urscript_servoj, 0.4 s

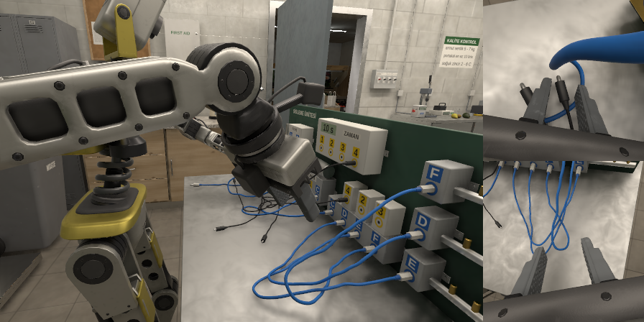R joints 105 114 -94 129 -83 65 -10, 341 -395 285, 54 25 -81, 42 -91 0, 45. L joints 43 45 -70 87 -164 82 107, 502 372 20, 37 56 -74, 84 -55 0, 32. Torso joints 472. Base. Camera 197 -696 445, 20 94 -29, 98 -21 1
servoj([1.8307, 1.9854, -1.6451, 2.2498, -1.4419, 1.1400, -0.1756]) # right
rq_move(150) # right
servoj([0.7465, 0.7862, -1.2194, 1.5119, -2.8617, 1.4394, 1.8600]) # left
rq_move(182) # left
set_torso([0.472])
set_base([0.000, 0.000, 0.0000])

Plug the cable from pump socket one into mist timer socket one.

servoj([1.8309, 1.9832, -1.6440, 2.2498, -1.4422, 1.1409, -0.1731]) # right
servoj([0.7456, 0.7853, -1.2193, 1.5050, -2.8543, 1.4307, 1.8580]) # left
rq_move(254) # left
set_base([0.000, 0.000, -0.0001])
